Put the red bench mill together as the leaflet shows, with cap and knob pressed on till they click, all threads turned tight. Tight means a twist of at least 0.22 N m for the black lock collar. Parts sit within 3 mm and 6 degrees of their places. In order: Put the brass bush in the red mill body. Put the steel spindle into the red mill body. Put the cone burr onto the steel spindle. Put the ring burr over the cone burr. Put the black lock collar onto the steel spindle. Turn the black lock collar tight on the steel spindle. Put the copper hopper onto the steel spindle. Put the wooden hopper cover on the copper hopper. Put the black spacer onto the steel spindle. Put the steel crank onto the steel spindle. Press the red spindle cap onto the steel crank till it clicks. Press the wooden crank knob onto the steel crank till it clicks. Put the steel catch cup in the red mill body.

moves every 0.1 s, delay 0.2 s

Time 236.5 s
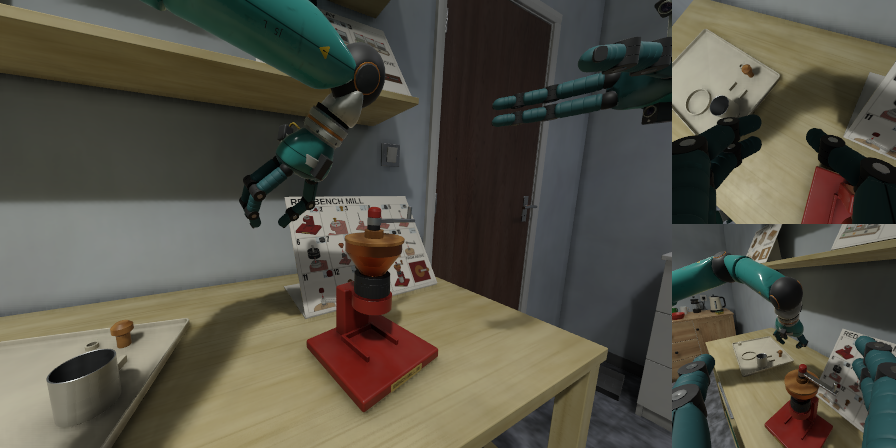C508 R557473316402507519518495598126t500425646i512574647m488574647e613516249 L468511342442579518554522581041t500530645i512471646m488471647e441449290

L445524505502482503500
L446524504502482503500
L447525503501481503500
L446525503501481503500
L446525503501481504500
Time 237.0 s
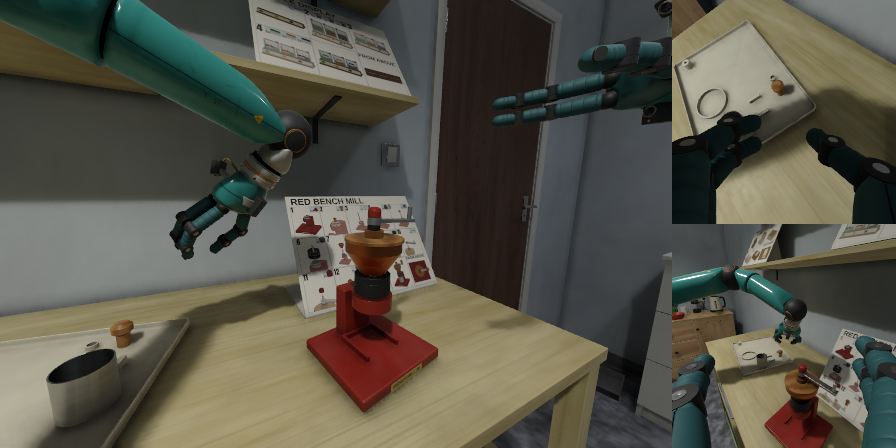C508 R557473316402507519518495598126t500425646i512574647m488574647e613516249 L438524343435576498522521595041t500530645i512471646m488471647e429458291

L450525502500481504500
L454525501500482503500
L463525501500485503500
L475526501500490503500
L485526500500494502500
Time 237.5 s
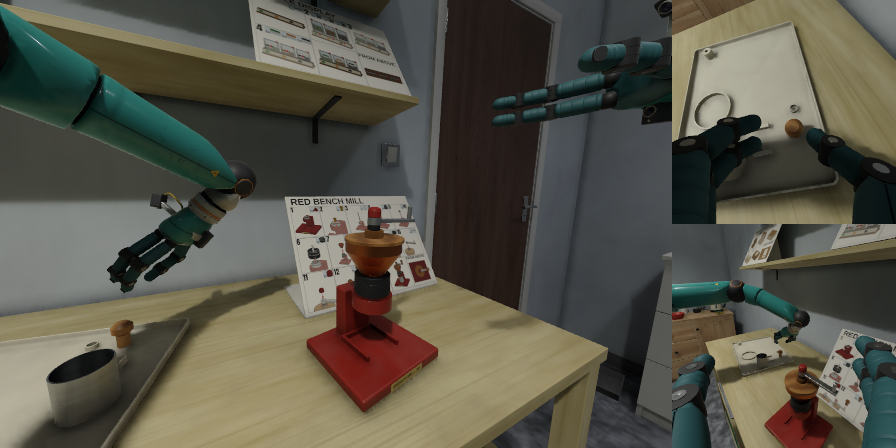C508 R557473316402507519518495598126t500425646i512574647m488574647e613516249 L410538344436572474485522597041t500530645i512471646m488471647e425474293

L493523500
L499516500501500500500
L500507501
hold
hold
